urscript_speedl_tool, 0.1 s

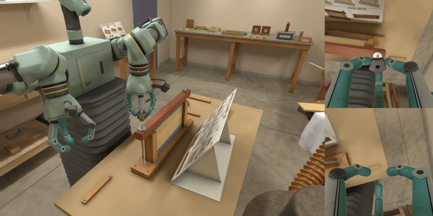R -252 384 447, 19 95 -24, -95 12 -27, 40, tips 0 -28 132, 24 13 133, -24 14 133. L -73 368 597, 0 100 0, 13 0 -99, 34, tips 0 24 147, 24 -14 146, -20 -12 146. Base. Camera 651, 0 50 87, 100 0 0

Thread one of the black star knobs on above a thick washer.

speedl(in_tool([0.000, 0.000, 0.000, 0.00, 0.00, 0.00]), a=5) # right
rq_move(183) # right
set_thumb([0.000, 0.000, 0.000]) # right
set_index([0.000, 0.000, 0.000]) # right
set_middle([0.000, 0.000, 0.000]) # right
speedl(in_tool([0.000, 0.000, 0.000, 0.00, 0.00, 0.00]), a=5) # left
rq_move(221) # left
set_thumb([0.000, 0.000, 0.000]) # left
set_index([0.000, 0.000, 0.000]) # left
set_middle([0.000, 0.000, 0.000]) # left
set_base([0.000, 0.000, 0.00])
